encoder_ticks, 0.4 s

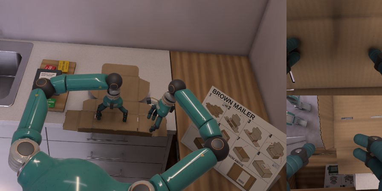R joints 122 69 -74 93 122 -87 35, 508 -131 1004, -12 32 -94, 95 32 -1, 56, tips 0 -37 146, 12 36 147, -12 36 146. L joints 115 48 -69 90 -84 97 -8, 530 67 928, 1 1 -100, 23 -97 -1, 101, tips 0 60 145, 12 -58 146, -12 -59 146. Torso joints 384. Base. Camera -598 -361 2246, 70 18 -69, 33 -94 9
3431,2829,1201,3102,3434,1055,2441,56,0,-37,146,12,36,147,-12,36,146,3361,2593,1261,3075,1087,3149,1956,101,0,60,145,12,-58,146,-12,-59,146,384,0,0,2048

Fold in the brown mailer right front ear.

3389,2825,1194,3123,3405,1097,2438,56,0,-37,146,12,36,147,-12,36,146,3344,2595,1256,3081,1080,3132,1955,86,0,57,146,12,-57,147,-12,-48,148,383,0,0,2048
